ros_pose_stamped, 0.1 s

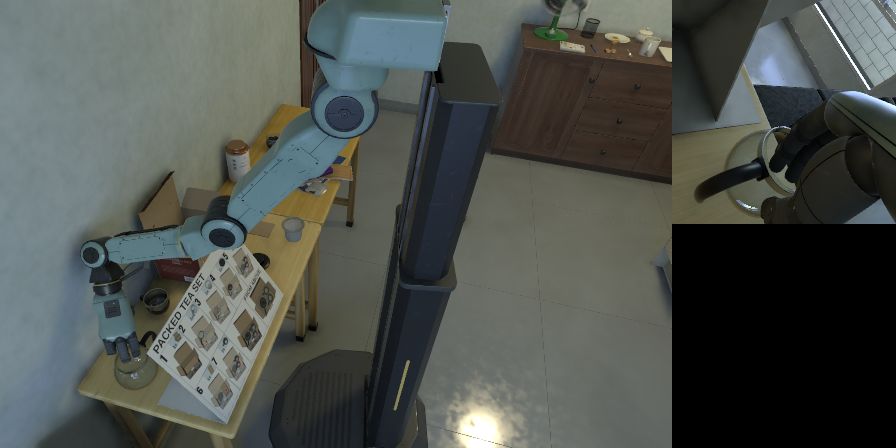R 600 132 812, 9 5 -99, -45 89 0, 26, tips 20 33 149, 31 79 150, 8 79 149, -14 48 80. Base. Camera 64 755 1881, 2 -73 -68, -100 -6 4
pose: {position: {x: 0.6002, y: 0.1324, z: 0.8124}, orientation: {x: -0.232, y: 0.971, z: 0.014, w: 0.050}}
gripper: {position: 0.0263}
thumb: {thumb_x: 0.0199, thumb_y: 0.0334, thumb_z: 0.1489}
index: {index_x: 0.0308, index_y: 0.0786, index_z: 0.1503}
middle: {middle_x: 0.0082, middle_y: 0.0791, middle_z: 0.1495}
ring: {ring_x: -0.0137, ring_y: 0.0484, ring_z: 0.0797}
base: {forward: 0.0000, left: 0.0000, turn_left: 0.000}

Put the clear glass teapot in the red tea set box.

pose: {position: {x: 0.6001, y: 0.1321, z: 0.8122}, orientation: {x: -0.232, y: 0.971, z: 0.014, w: 0.051}}
gripper: {position: 0.0237}
thumb: {thumb_x: 0.0199, thumb_y: 0.0354, thumb_z: 0.1489}
index: {index_x: 0.0308, index_y: 0.0756, index_z: 0.1503}
middle: {middle_x: 0.0082, middle_y: 0.0781, middle_z: 0.1505}
ring: {ring_x: -0.0138, ring_y: 0.0479, ring_z: 0.0797}
base: {forward: 0.0001, left: 0.0000, turn_left: 0.000}
